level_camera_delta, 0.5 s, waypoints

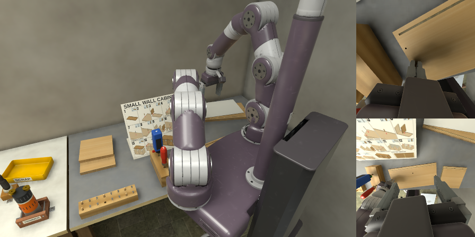R 148 535 966, -4 100 7, 86 0 51, 94. L 20 820 780, 0 100 0, 99 0 -13, 6. Base. Camera 1659, -1 57 82, 100 2 0

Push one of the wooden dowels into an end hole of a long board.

R500500500500500500500 L501517499500500500494
